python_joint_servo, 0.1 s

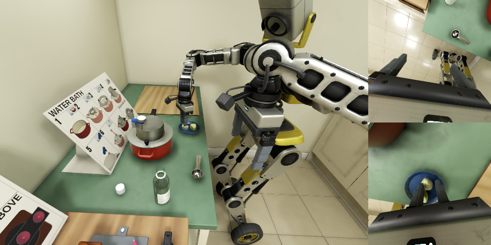R joints 78 33 -98 107 -103 80 58, 390 -99 40, -1 0 -100, 31 -95 0, 28. L joints 142 87 -119 126 106 -107 40, 300 355 261, 0 0 -100, 0 -100 0, 110. Torso joints 407. Base. Camera 496 646 530, -12 -83 -55, -99 12 3
right.servo_j([1.364, 0.579, -1.703, 1.871, -1.804, 1.394, 1.011])
right.gripper.move(0.028)
left.servo_j([2.478, 1.516, -2.083, 2.193, 1.844, -1.862, 0.706])
left.gripper.move(0.110)
torso.move(0.407)
base.move(0.000, 0.000, 0.000)

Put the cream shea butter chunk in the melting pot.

right.servo_j([1.332, 0.576, -1.720, 1.850, -1.838, 1.360, 0.999])
left.servo_j([2.475, 1.510, -2.085, 2.190, 1.844, -1.858, 0.706])
